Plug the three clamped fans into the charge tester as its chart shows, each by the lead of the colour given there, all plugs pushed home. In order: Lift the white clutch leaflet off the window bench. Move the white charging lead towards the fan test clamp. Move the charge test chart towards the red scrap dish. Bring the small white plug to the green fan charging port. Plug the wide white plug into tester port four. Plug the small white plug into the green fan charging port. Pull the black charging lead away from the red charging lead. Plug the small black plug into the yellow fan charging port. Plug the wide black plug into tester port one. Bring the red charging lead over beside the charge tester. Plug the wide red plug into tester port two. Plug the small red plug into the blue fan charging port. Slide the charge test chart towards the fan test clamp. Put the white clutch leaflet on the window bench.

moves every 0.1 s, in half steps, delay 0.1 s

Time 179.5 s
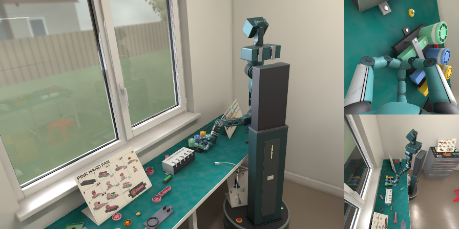C522 R539753682455580541526468591001t500488635i503502634m490506635e634691675

hold
hold
R497498501
R501496498i502501501
R513494487501498498500t500498500i505503501m498501500
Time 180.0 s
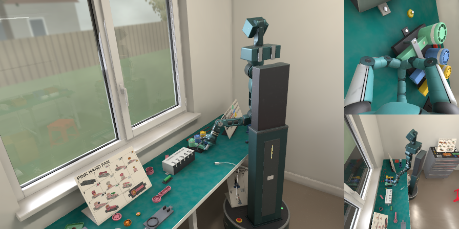C522 R538752682455579541526468591002t500489635i504502635m490506636e634691675

R521488475t500493501i511506502m493504501
R527480458499492497500t500490501i515508502m490506501
R529474446497488495500i512507501
R530470436496482494500i507504500
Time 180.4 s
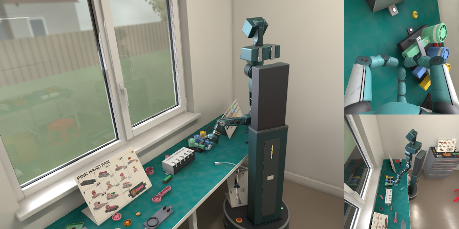C522 R543749676455580539521468592021t500481636i515509636m483510636e638691676

R530470430496478492500i502501500m499501500
R531466426496476492500
R534464425497476490500
R536462424497474490500t500501500i499499500m501499500
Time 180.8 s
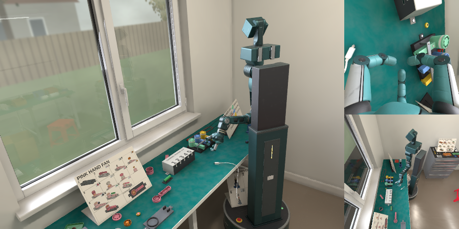C522 R550742660453583529504469595028t500478636i519511636m481511637e641691678

R535460421494474492500
R531460420494474492500
R530462419494474492500m501499500
R529462421494474492500
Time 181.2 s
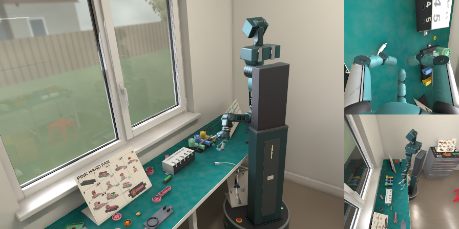C522 R557733643454587518484472595026t500479636i518511636m482511637e639691679

R530462424494476492500
R529466434496478492500i499500500
R526472443496480492500
R520480460497486495500
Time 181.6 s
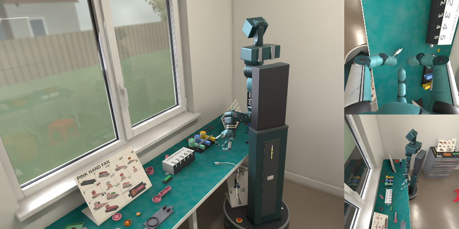C522 R564726627456590507466476591025t500479637i518510636m482510636e633691677

R512486477499492497500
R506492489498496499500
hold
hold
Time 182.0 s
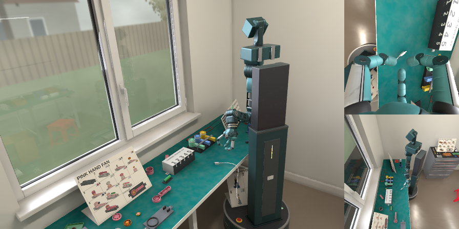C522 R566723622458590504461478589024t500479636i518510636m482510636e630691675

R500502500
hold
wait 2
R499504504501500498500
R497510508499500496500
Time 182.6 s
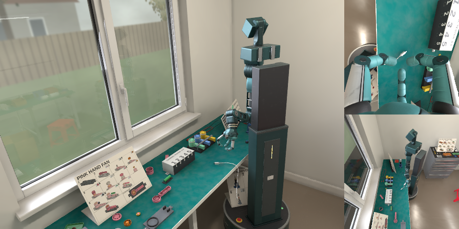C522 R566723622458590504461478589024t500479636i518510636m482510636e631691675

R497520516500500494500
R497528522501500492500
R495538528501500490500
R493544532500500487500
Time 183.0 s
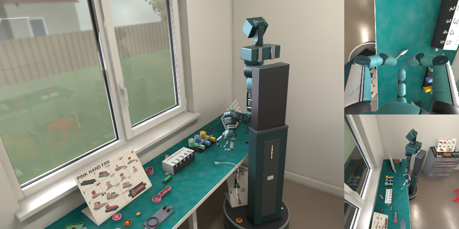C522 R566727625462592504460480589024t500479636i518510636m482510636e631691676

R493544533500500487500
R492544535500500487500
R492546537498500487500
R493548538498500487500
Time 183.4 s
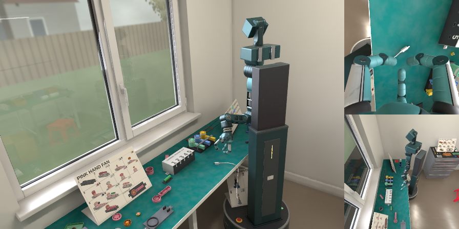C522 R564737632471596504458484589024t500479636i518510636m482510636e631691676

R494544536498500487500
R495538532498500489500
R498528525497500490500
R499520516
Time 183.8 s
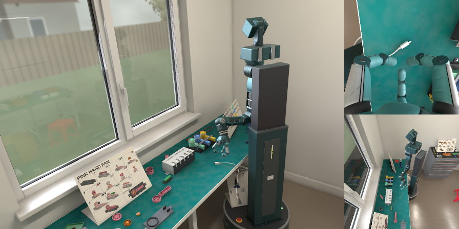C522 R563747640480598502456490589024t500479636i518510636m482510636e630691675

R499510508
R499502502500500500500
hold
hold
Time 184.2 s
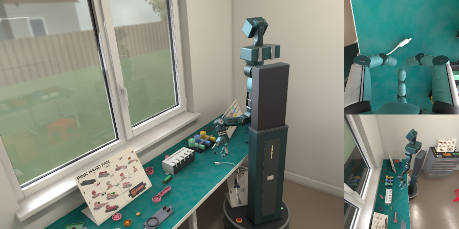C522 R563750642483598501456492589024t500479636i518510636m482510636e629691675

hold
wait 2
R492514499500500494500
R482532496499498489500
R475544494499498483500
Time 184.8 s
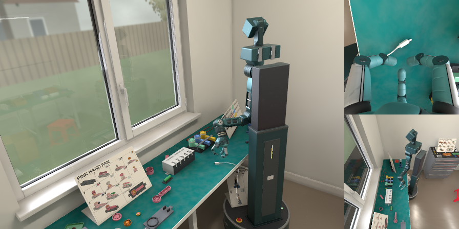C522 R563751642484599501456492589024t500479636i518510636m482510636e627691674

R474550495500500481500
R482542496499500483500
R494528498498500487500
R499512497499500491500
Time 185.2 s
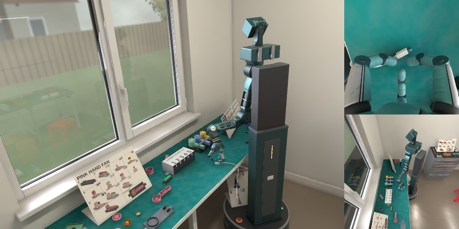C522 R558761641497600500455498589024t500479636i518510636m482510636e615690671

R500504494
R501500484
R500502475501500503500
R499502472501500511500
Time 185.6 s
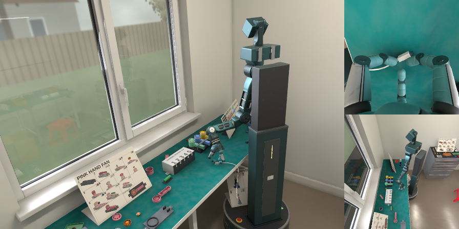C522 R558762639501600500455501589024t500479636i518510636m482510636e612689670

R500502475500500519500
R503504484500500530500
R503506492502500537500
R503508497502500539500
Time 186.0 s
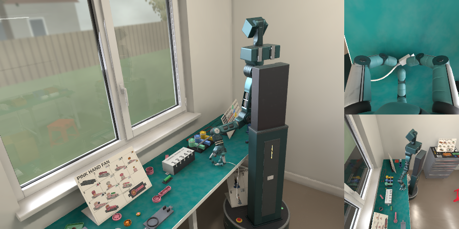C522 R558763634484599501455492589024t500479636i518510636m482510636e618690671

R503508499500500536500t500503500i498499500m502499500
R502506501501498528500t500508500i493496500m504498500
R500502500502498520500t500510500i494497500m504497500
R501502498501500517500t500504500m504498500
